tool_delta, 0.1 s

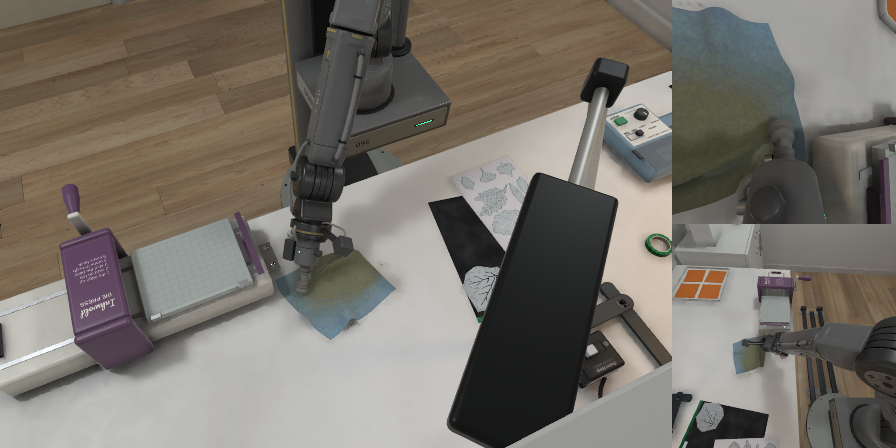R -65 780 385, -16 65 -74, -61 -66 -45, 40. Base. Camera 1535, -1 83 56, 100 1 0

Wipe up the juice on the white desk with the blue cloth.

R500499503500500500500 B500500500
